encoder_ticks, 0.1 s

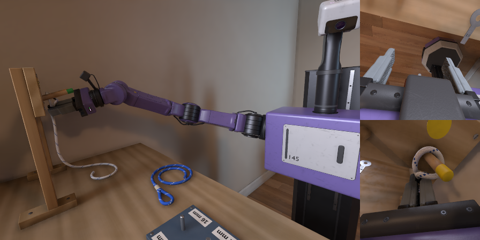R joints 110 52 94 48 53 41 -25, 759 -576 226, 94 -30 -18, -15 -81 57, 8. L joints 168 -13 -33 88 52 -108 3, 443 364 155, 0 0 -100, 0 -100 0, 94. Torso joints 452. Base. Camera 805 132 284, -62 -75 -21, -76 65 -8
3300,2642,3112,2590,2654,2514,1762,8,3960,1897,1670,3050,2641,819,2080,94,452,0,0,2048

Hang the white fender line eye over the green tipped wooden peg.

3312,2677,3108,2647,2628,2527,1790,0,3961,1897,1670,3051,2641,819,2080,94,452,0,0,2048
